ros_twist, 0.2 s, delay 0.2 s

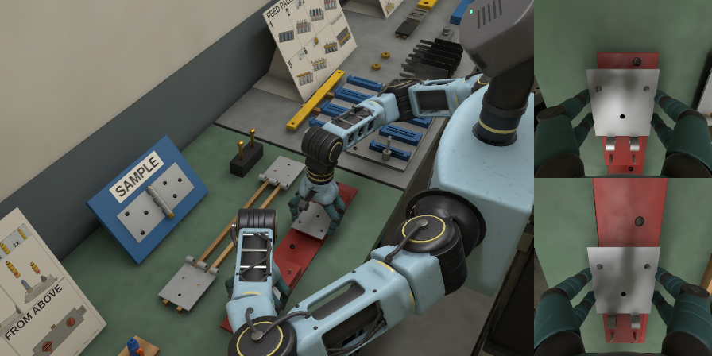R 369 -46 39, 0 -1 -100, 100 1 0, 74, tips 19 -44 131, 19 46 131, -19 46 131, -19 -44 131. L 371 225 39, 0 0 -100, 100 -1 0, 73, tips 19 44 131, 19 -45 131, -19 -45 131, -19 44 131. Base. Camera 16 811 980, 37 -65 -66, -87 -49 0

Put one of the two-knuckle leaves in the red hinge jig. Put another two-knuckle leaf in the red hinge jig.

right_twist: {linear: {x: -0.001, y: 0.002, z: -0.002}, angular: {x: 0.00, y: 0.00, z: 0.00}}
right_gripper: {position: 0.059}
right_thumb: {thumb_x: 0.000, thumb_y: -0.021, thumb_z: 0.000}
right_index: {index_x: 0.000, index_y: 0.027, index_z: 0.000}
right_middle: {middle_x: 0.000, middle_y: 0.026, middle_z: 0.000}
right_ring: {ring_x: 0.000, ring_y: -0.026, ring_z: 0.000}
left_twist: {linear: {x: -0.003, y: -0.003, z: -0.006}, angular: {x: 0.00, y: 0.00, z: 0.00}}
left_gripper: {position: 0.059}
left_thumb: {thumb_x: 0.000, thumb_y: 0.020, thumb_z: 0.000}
left_index: {index_x: 0.000, index_y: -0.027, index_z: 0.000}
left_middle: {middle_x: 0.000, middle_y: -0.026, middle_z: 0.000}
left_ring: {ring_x: 0.000, ring_y: 0.031, ring_z: 0.000}
cmd_vel: {linear: {x: 0.000, y: 0.000}, angular: {z: 0.00}}
